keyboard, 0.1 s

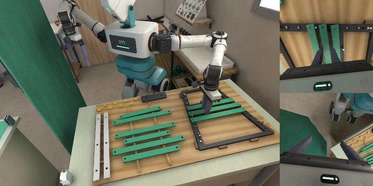R -447 458 956, 0 100 0, 84 0 -54, 128. L 307 685 625, 1 100 0, -17 0 99, 27. Base. Camera 724, -6 64 77, 100 10 0

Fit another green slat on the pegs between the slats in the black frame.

L> z15
